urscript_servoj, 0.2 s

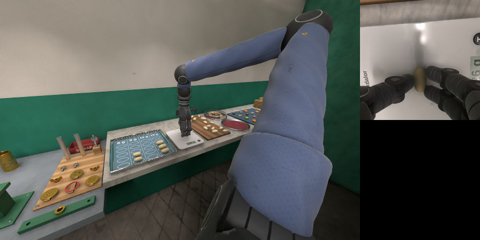R joints 12 130 -17 121 -67 32 -26, 457 -653 43, 0 0 -100, -80 60 0, 13, tips 0 -19 177, 15 16 178, -15 17 178. Torso joints 373. Base. Head -56 22. Camera 104 -84 406, 51 -77 -38, -83 -56 0
servoj([0.2153, 2.2676, -0.2922, 2.1036, -1.1751, 0.5606, -0.4601])
rq_move(234)
set_thumb([0.000, -0.019, 0.177])
set_index([0.015, 0.016, 0.178])
set_middle([-0.015, 0.017, 0.178])
set_torso([0.373])
set_base([0.000, 0.000, 0.0000])
set_head([-0.9801, 0.3878])

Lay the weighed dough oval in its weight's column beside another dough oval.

servoj([0.2175, 2.2781, -0.2822, 2.1002, -1.1811, 0.5764, -0.4619])
rq_move(255)
set_thumb([0.000, -0.015, 0.176])
set_index([0.015, 0.014, 0.177])
set_middle([-0.015, 0.015, 0.177])
